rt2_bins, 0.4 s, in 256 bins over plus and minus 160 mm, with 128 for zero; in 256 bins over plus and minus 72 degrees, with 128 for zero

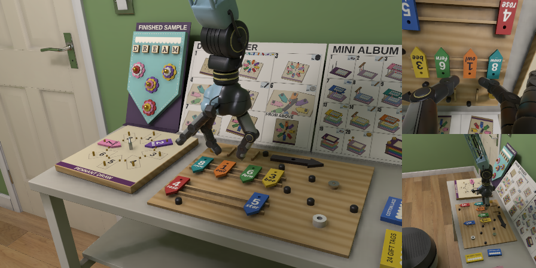R 696 -301 63, 1 3 -100, 15 99 3, 41, tips 0 -33 176, 30 125 157, 0 31 178, -30 125 157. Camera -135 -589 495, 84 36 -40, 36 -93 -8

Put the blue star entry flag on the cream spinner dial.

0 87 92 150 128 128 129 187 128 128 128 128 128 128 128 128 128 128 128 128
